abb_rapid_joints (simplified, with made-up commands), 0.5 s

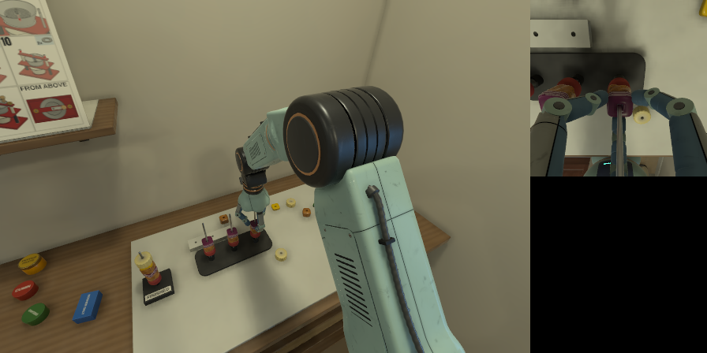R joints 2 28 99 0 48 118, 508 -14 119, 1 0 -100, -50 -87 0, 30, tips 0 -22 147, 21 14 146, -19 11 146. Torso joints 309. Base. Camera 47 172 695, 71 -35 -61, -44 -90 0
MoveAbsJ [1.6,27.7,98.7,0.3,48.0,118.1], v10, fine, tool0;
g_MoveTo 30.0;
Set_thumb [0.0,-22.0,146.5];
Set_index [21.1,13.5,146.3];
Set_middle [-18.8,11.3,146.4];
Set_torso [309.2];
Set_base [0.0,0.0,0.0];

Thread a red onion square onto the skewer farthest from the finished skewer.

MoveAbsJ [1.6,23.7,96.2,0.3,54.6,118.1], v100, fine, tool0;
g_MoveTo 61.2;
Set_thumb [0.0,-37.9,146.5];
Set_index [33.6,19.1,146.4];
Set_middle [-33.1,19.2,146.5];
Set_base [-0.2,0.0,0.0];
